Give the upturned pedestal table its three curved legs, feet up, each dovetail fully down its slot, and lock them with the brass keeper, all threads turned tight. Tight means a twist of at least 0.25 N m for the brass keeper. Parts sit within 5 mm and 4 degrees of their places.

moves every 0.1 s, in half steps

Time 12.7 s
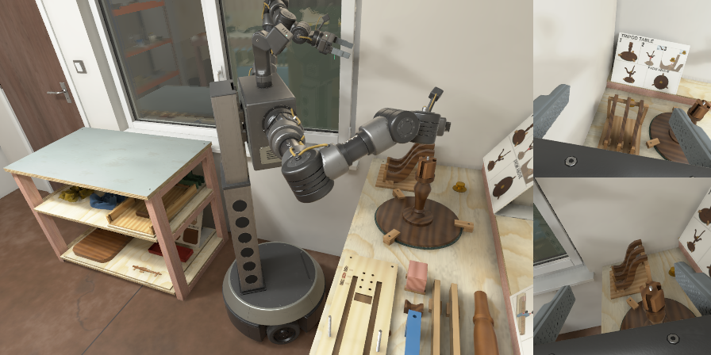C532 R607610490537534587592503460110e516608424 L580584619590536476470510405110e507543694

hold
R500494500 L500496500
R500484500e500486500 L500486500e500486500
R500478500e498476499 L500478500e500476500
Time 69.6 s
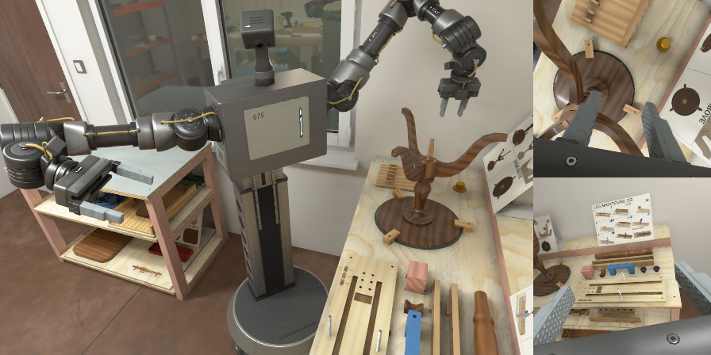C532 R429589386593534483480503402110e345587462 L649625529504598522598500482046e616532563

B497500456
R504498502 L500500504 B498500471
R505500498 B499500486
R506502497 L504502502
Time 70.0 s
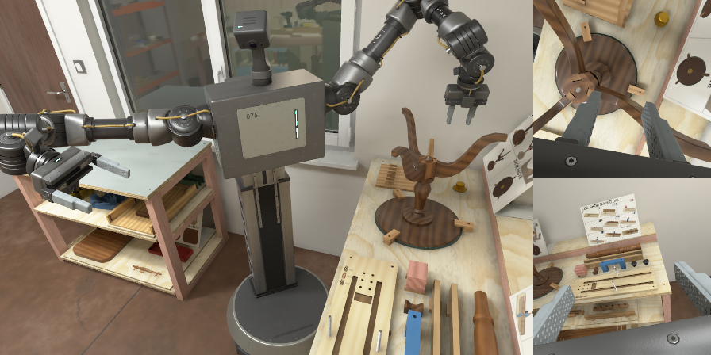C532 R415589394590533474471503404110e338587476 L647625515506598521596500472046e618532551

hold
L502500501
hold
hold
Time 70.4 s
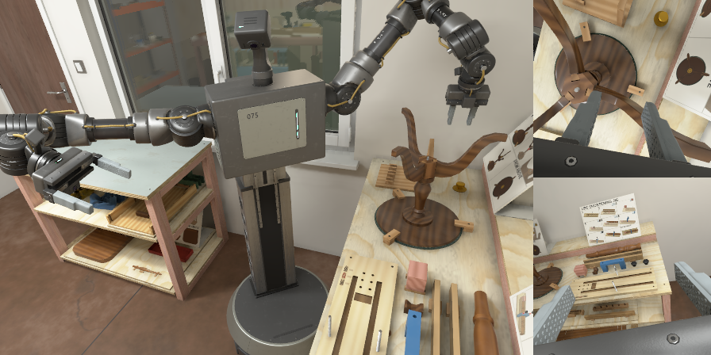C532 R415590393590534474471503404110e338587476 L648625515506598521596500472046e618532552

hold
L500500500
hold
hold
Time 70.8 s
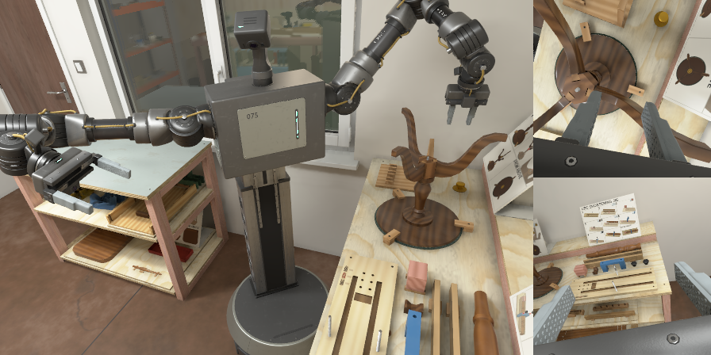C532 R416590393590534474471503404110e338587476 L648625515506598521596500472046e618532552

hold
L519512508498508499500
L539528516497518501500
L559550521494528503500
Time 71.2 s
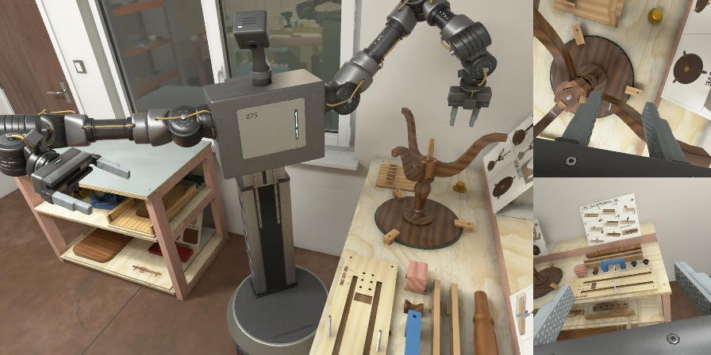C532 R415590393591534474471503404110e338587476 L652627517507598520594500466046e619534553

L575564520494534503500
L582574521494538503500
L578576519492538502503
L569574519491538504500
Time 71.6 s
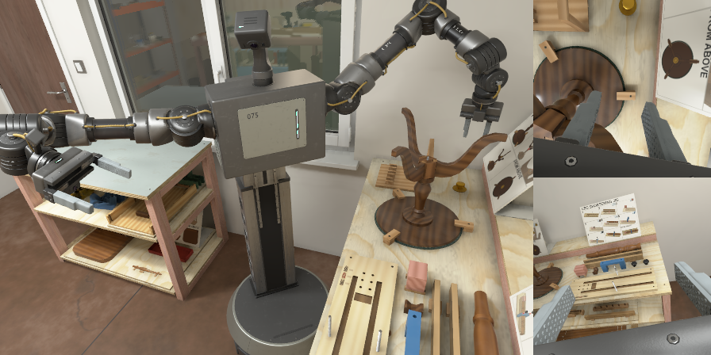C532 R416589393590534474471503404110e338587476 L670644522508599511580501440048e628546557

L563572522494538503505
L558574527494538503500
L554574531495538504504
L547572535495538504500
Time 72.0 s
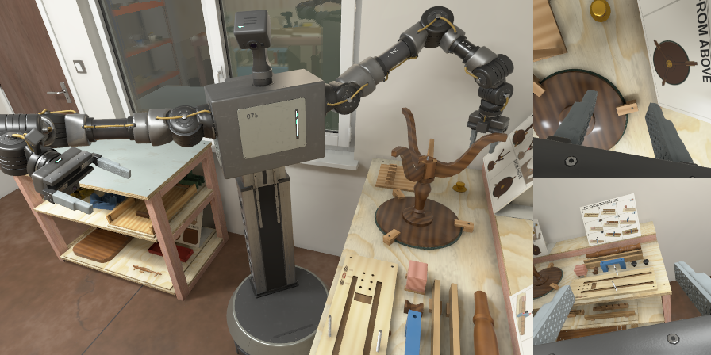C532 R415589393590534474471503404110e338587476 L681660528506600506561501420055e635557559

L542568541496538503503
L533564545496538503500
L527564551496540503503
L521562554498538504500
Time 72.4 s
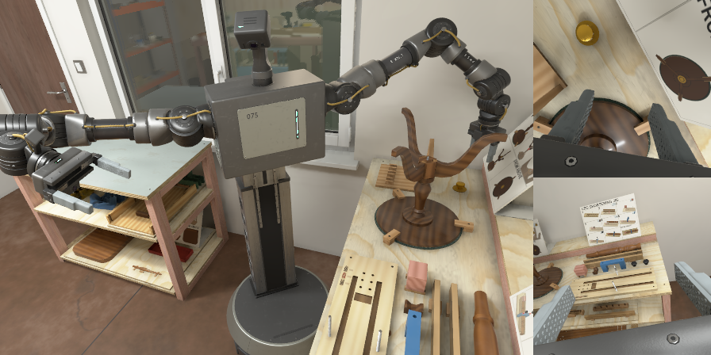C532 R415590393590534474471503404110e338587476 L688674538504600502536500407061e639566560

L519562558498538504503
L515564560499538502500
L512566561499538502500
L511566565499538502500
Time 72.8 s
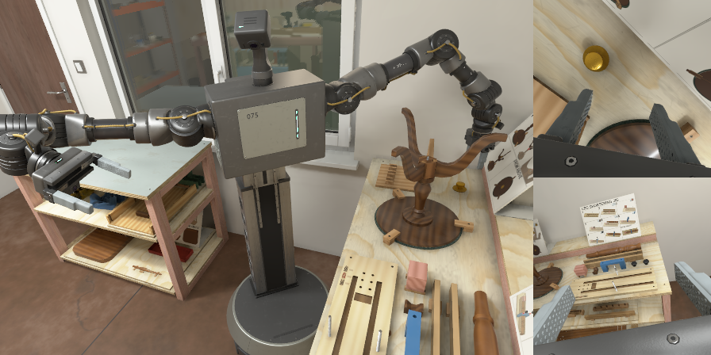C532 R415589393590534474471503404110e338587476 L691688551502600500508500400064e642574561

L508570566501538503500
L504568556501532503500
L500564546500524500500
L502554530500516500500
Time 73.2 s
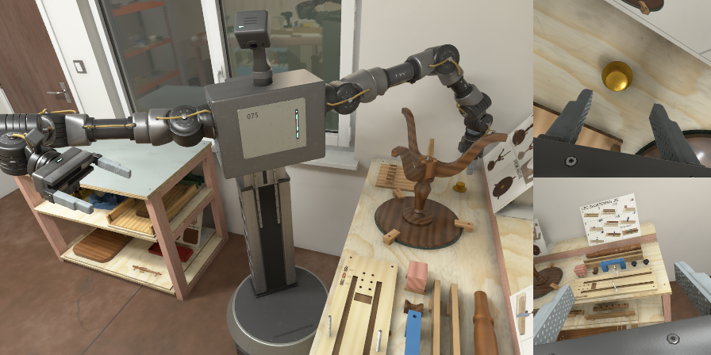C532 R416589393590534474471503404110e338587476 L692700561500600500488500401064e644585561

L500540516500508500500
L499520506
L499506502
hold
hold
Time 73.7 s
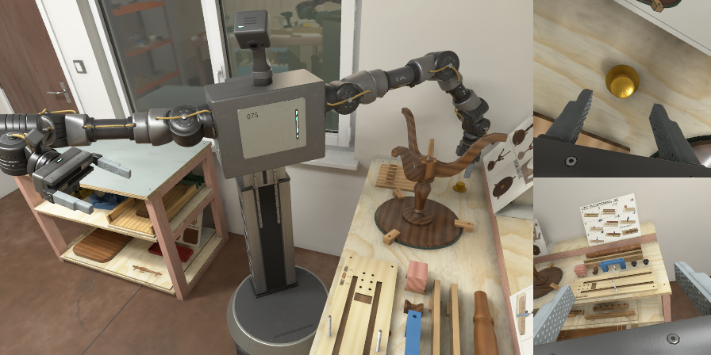C532 R415590393590534474471503404110e338587476 L692706563500600500484500401064e645590561

L498516499
L498534499
L498552499
L500560500
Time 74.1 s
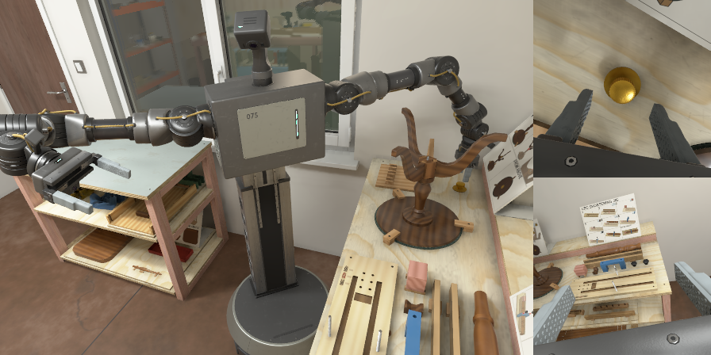C532 R415590393590534474471503404110e338587476 L692712563500600500484500401064e646595560

L498556499
L500544500
L500528500
L497520501
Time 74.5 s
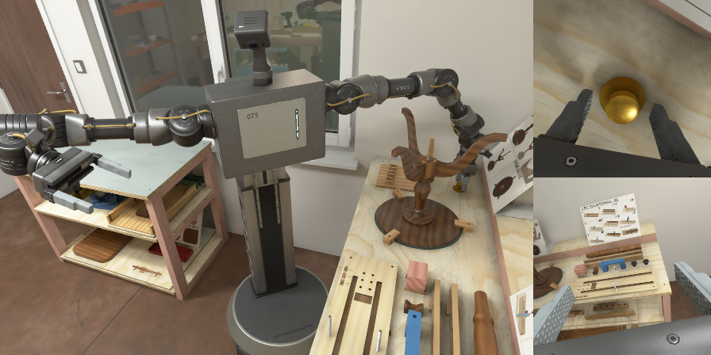C532 R416589393590534474471503404110e338587476 L691722563499600500484500401064e646605559

hold
L500504500
hold
hold
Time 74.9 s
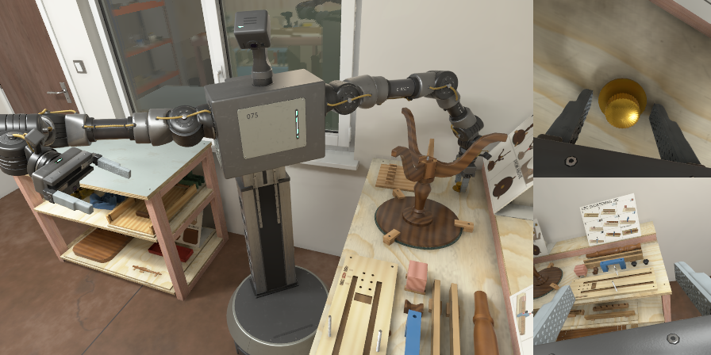C532 R415590393590534474471503404110e338587476 L691724563500600500484500401064e646606559

L500498500500500500460
L500498500500500500460
L500500500500500500460
hold
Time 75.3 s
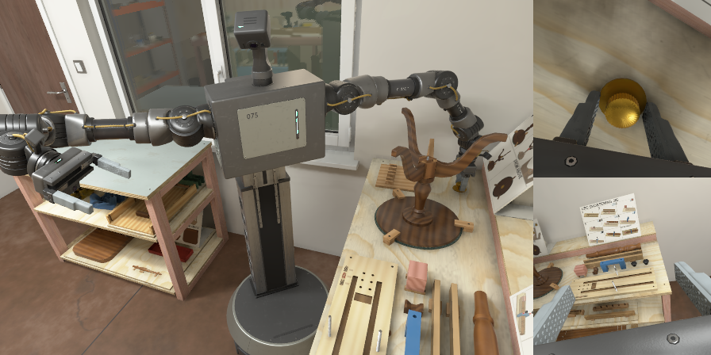C532 R415590393590534474471503404110e338587476 L691723563500600500484500401041e646606559

L500500500500500500460
L500500500500500500466
hold
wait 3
L500474500
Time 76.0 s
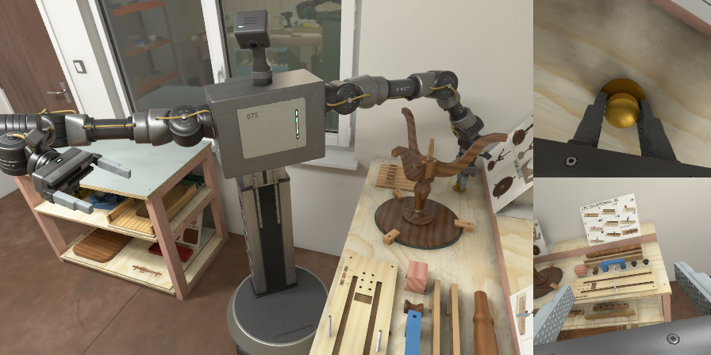C532 R415590393590534474471503404110e338587476 L691723563500600500484500401033e646606559

L498446499
L495416497501498498500
L487400491500494500500
L481390485500490500500
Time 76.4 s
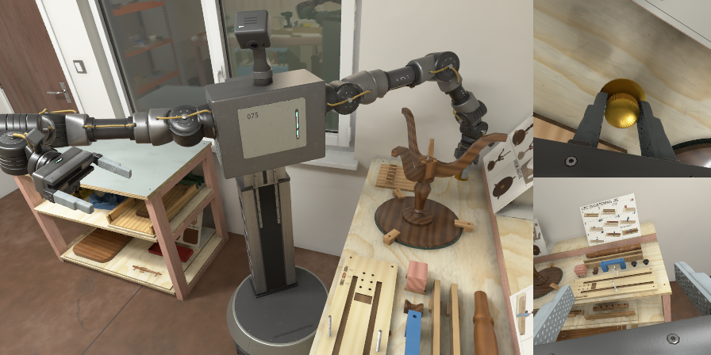C532 R416589393590534474471503404110e338587476 L690708562501600500486500401033e645590561

L473394479498488499500
L463404471499484497500
L454408466500478496500
L443418458499472497500
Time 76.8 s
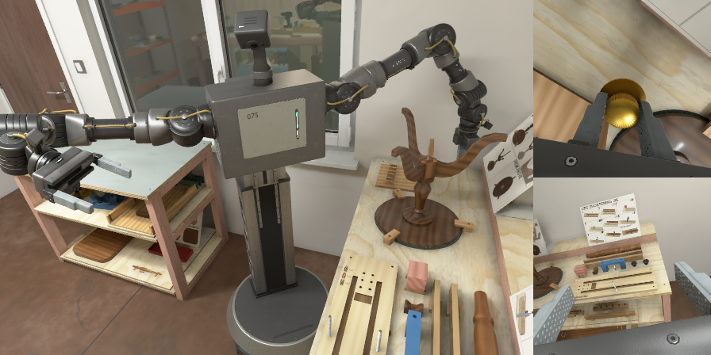C532 R416589393590534474471503404110e338587476 L681685556504600500501500400033e639569563

L435426452499470497500
L431434447500470500500
L429438446499468502500
L429440446500468504500
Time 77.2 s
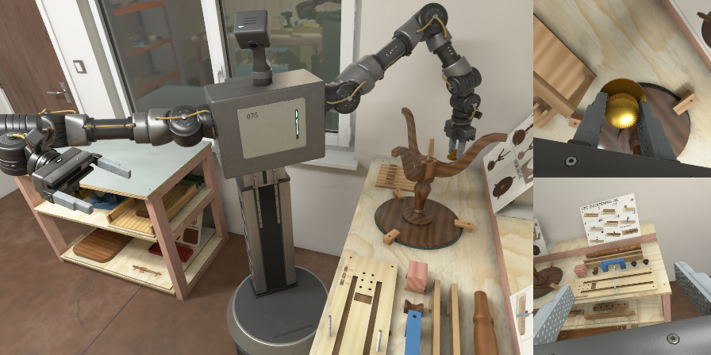C532 R415590393590534474471503404110e338587476 L667672544504600501523500403033e631554565

L427438445500468504500
L427438445499468502500
L427440445499468502500
L427442442498468504500
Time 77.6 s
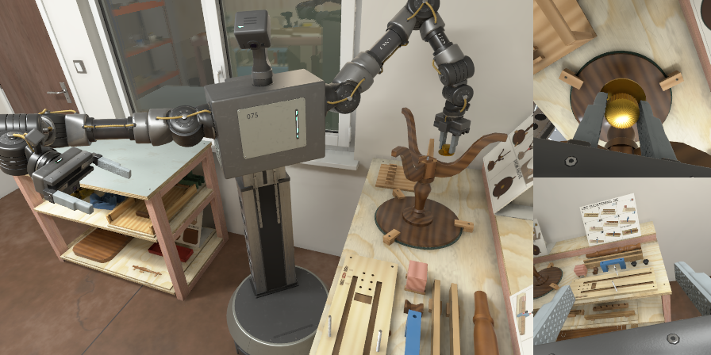C532 R415590393590534474471503404110e338587476 L651659533503600501545500411033e623543565

L425444441498466504500e466456484
L423448440498466504500e472468492
L423456440498466504500e489492512
L429468446498468504500e502508513
